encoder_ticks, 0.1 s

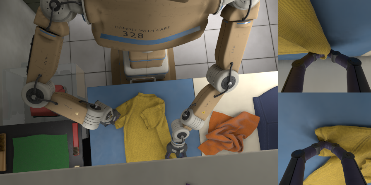R joints 65 30 -94 93 -64 -27 25, 380 -190 836, 15 10 -98, -53 85 0, 0, tips 0 -6 145, 0 4 145. L joints 53 0 -81 41 -12 -38 -5, 603 85 839, 69 -6 -72, 8 100 0, 0, tips 0 10 144, 0 -6 142. Torso joints 595. Base. Camera 395 -70 1972, -12 1 -99, 8 100 0
2792,2388,977,3111,1320,1741,2332,0,0,-6,145,0,4,145,2653,2048,1132,2513,1909,1610,1992,0,0,10,144,0,-6,142,595,0,0,2048

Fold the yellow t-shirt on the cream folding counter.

2790,2386,976,3108,1322,1741,2330,0,0,23,125,0,-36,113,2643,2044,1163,2523,1923,1593,1953,0,0,-15,128,0,28,119,595,0,0,2048
